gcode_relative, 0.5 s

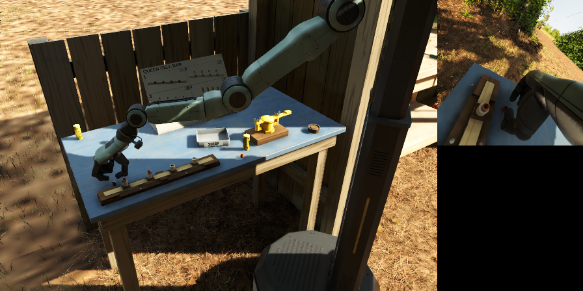R 749 384 867, 0 0 -100, 80 60 0, 9, tips 22 36 128, 24 76 130, 8 52 88, -13 48 79. Base. Camera -4 1171 1641, 33 -78 -53, -93 -38 -2

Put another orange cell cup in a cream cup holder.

G91 G1 X0.2 Y0.3 Z-12.7 A0.0 B0.0 C0.0 S9.9
